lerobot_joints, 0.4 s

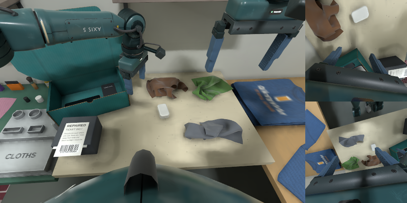R joints 129 50 -102 114 -60 97 -117, 366 -198 316, 0 0 -100, 0 100 0, 110. L joints 99 12 -105 72 -78 81 -59, 528 33 133, 0 1 -100, -89 45 1, 84. Torso joints 429. Base. Head -3 48. Camera 108 -4 495, 67 -4 -74, -5 -100 0
{"right_j1.pos": 129.3, "right_j2.pos": 50.4, "right_j3.pos": -101.7, "right_j4.pos": 114.2, "right_j5.pos": -59.7, "right_j6.pos": 97.2, "right_j7.pos": -116.8, "right_grip.pos": 100, "left_j1.pos": 99.0, "left_j2.pos": 11.5, "left_j3.pos": -105.1, "left_j4.pos": 71.8, "left_j5.pos": -77.6, "left_j6.pos": 81.0, "left_j7.pos": -59.0, "left_grip.pos": 77, "t1.pos": 429.2, "forward.pos": 0.0, "left.pos": 0.0, "turn_left.pos": 0.0, "pan.pos": -3.1, "tilt.pos": 48.0}

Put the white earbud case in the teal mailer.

{"right_j1.pos": 129.3, "right_j2.pos": 50.4, "right_j3.pos": -101.7, "right_j4.pos": 114.2, "right_j5.pos": -59.7, "right_j6.pos": 97.2, "right_j7.pos": -116.8, "right_grip.pos": 100, "left_j1.pos": 98.6, "left_j2.pos": 5.2, "left_j3.pos": -105.6, "left_j4.pos": 72.0, "left_j5.pos": -77.3, "left_j6.pos": 79.6, "left_j7.pos": -36.7, "left_grip.pos": 77, "t1.pos": 429.2, "forward.pos": 0.0, "left.pos": 0.0, "turn_left.pos": 0.0, "pan.pos": -3.1, "tilt.pos": 48.0}
